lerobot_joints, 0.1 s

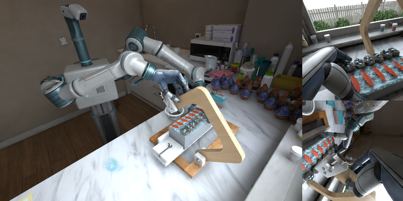R joints 99 -12 110 55 -84 -60 -37, 590 301 1165, 73 21 -65, -27 96 1, 16, tips 14 32 122, 21 62 123, 4 62 123, -13 63 119, -27 60 108. L joints 139 6 -46 97 -104 72 87, 570 422 1011, 23 -51 -83, -96 -27 -11, 91, tips 14 8 122, 21 -102 119, 4 -93 123, -13 -110 117, -29 -103 97. Torso joints 780. Camera 980 40 1453, -79 29 -53, 40 91 -9
{"right_j1.pos": 99.3, "right_j2.pos": -11.8, "right_j3.pos": 109.8, "right_j4.pos": 54.8, "right_j5.pos": -84.3, "right_j6.pos": -59.9, "right_j7.pos": -37.4, "right_grip.pos": 17, "right_thumb_x.pos": 14.5, "right_thumb_y.pos": 31.8, "right_thumb_z.pos": 121.7, "right_index_x.pos": 21.1, "right_index_y.pos": 62.4, "right_index_z.pos": 122.6, "right_middle_x.pos": 3.6, "right_middle_y.pos": 62.3, "right_middle_z.pos": 123.5, "right_ring_x.pos": -12.8, "right_ring_y.pos": 62.9, "right_ring_z.pos": 119.3, "right_little_x.pos": -27.3, "right_little_y.pos": 60.5, "right_little_z.pos": 107.9, "left_j1.pos": 138.8, "left_j2.pos": 6.2, "left_j3.pos": -46.5, "left_j4.pos": 97.2, "left_j5.pos": -104.5, "left_j6.pos": 72.3, "left_j7.pos": 86.6, "left_grip.pos": 98, "left_thumb_x.pos": 14.2, "left_thumb_y.pos": 8.5, "left_thumb_z.pos": 122.3, "left_index_x.pos": 20.6, "left_index_y.pos": -102.2, "left_index_z.pos": 119.4, "left_middle_x.pos": 3.5, "left_middle_y.pos": -93.5, "left_middle_z.pos": 123.1, "left_ring_x.pos": -13.3, "left_ring_y.pos": -109.5, "left_ring_z.pos": 116.8, "left_little_x.pos": -28.7, "left_little_y.pos": -102.9, "left_little_z.pos": 97.0, "t1.pos": 780.4}

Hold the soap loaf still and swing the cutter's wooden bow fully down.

{"right_j1.pos": 97.8, "right_j2.pos": -5.8, "right_j3.pos": 106.6, "right_j4.pos": 68.0, "right_j5.pos": -90.7, "right_j6.pos": -57.3, "right_j7.pos": -29.1, "right_grip.pos": 1, "right_thumb_x.pos": 21.5, "right_thumb_y.pos": 72.8, "right_thumb_z.pos": 97.7, "right_index_x.pos": 20.1, "right_index_y.pos": 37.4, "right_index_z.pos": 113.6, "right_middle_x.pos": 4.6, "right_middle_y.pos": 45.3, "right_middle_z.pos": 116.5, "right_ring_x.pos": -11.7, "right_ring_y.pos": 56.9, "right_ring_z.pos": 117.3, "right_little_x.pos": -27.3, "right_little_y.pos": 55.5, "right_little_z.pos": 106.9, "left_j1.pos": 139.1, "left_j2.pos": 5.6, "left_j3.pos": -46.3, "left_j4.pos": 97.8, "left_j5.pos": -104.0, "left_j6.pos": 72.0, "left_j7.pos": 86.7, "left_grip.pos": 82, "left_thumb_x.pos": 18.1, "left_thumb_y.pos": -17.5, "left_thumb_z.pos": 125.0, "left_index_x.pos": 20.5, "left_index_y.pos": -93.2, "left_index_z.pos": 122.4, "left_middle_x.pos": 4.2, "left_middle_y.pos": -84.8, "left_middle_z.pos": 123.0, "left_ring_x.pos": -13.2, "left_ring_y.pos": -108.1, "left_ring_z.pos": 117.5, "left_little_x.pos": -28.6, "left_little_y.pos": -103.0, "left_little_z.pos": 97.0, "t1.pos": 777.9}
